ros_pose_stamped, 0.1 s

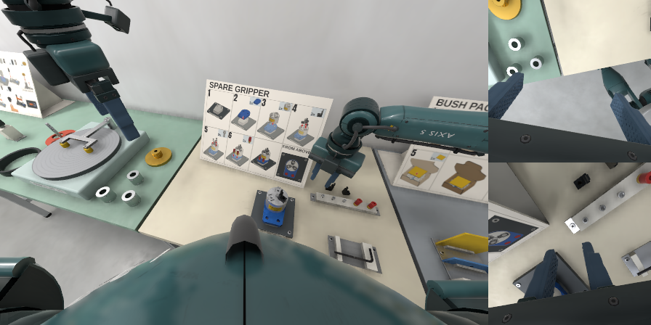R 392 -226 957, 0 0 -100, -62 -78 -1, 32. L 370 239 1174, 0 2 -100, -65 -76 -1, 110. Base. Head 0 48. Camera 108 0 1345, 67 0 -74, 0 -100 0
right_pose: {position: {x: 0.3919, y: -0.2262, z: 0.9570}, orientation: {x: -0.944, y: 0.331, z: -0.001, w: 0.002}}
right_gripper: {position: 0.0324}
left_pose: {position: {x: 0.3701, y: 0.2392, z: 1.1742}, orientation: {x: -0.938, y: 0.347, z: 0.005, w: 0.007}}
left_gripper: {position: 0.1100}
base: {forward: 0.0000, left: 0.0000, turn_left: 0.000}
head: {pan: 0.002, tilt: 0.838}

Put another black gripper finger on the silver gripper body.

right_pose: {position: {x: 0.4060, y: -0.2571, z: 0.9420}, orientation: {x: -0.867, y: 0.497, z: -0.001, w: 0.002}}
base: {forward: -0.0001, left: -0.0002, turn_left: 0.000}
head: {pan: 0.003, tilt: 0.838}
